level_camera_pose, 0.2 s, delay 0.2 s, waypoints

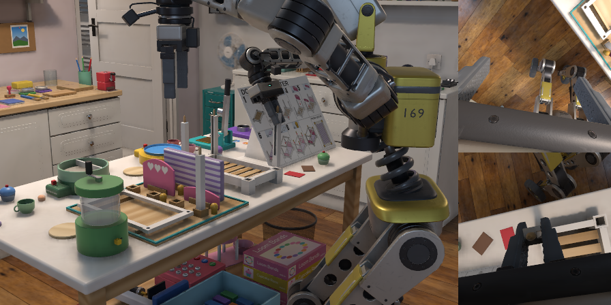R 152 379 1704, 40 85 -34, -65 0 -76, 17. L -102 179 1106, 0 100 0, 11 0 99, 110. Base. Camera 580, 0 27 96, 100 0 0
R538595676540585466435500424017 L474545526500600500511500599110 B500500500

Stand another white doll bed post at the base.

R538595676540585466435500424000
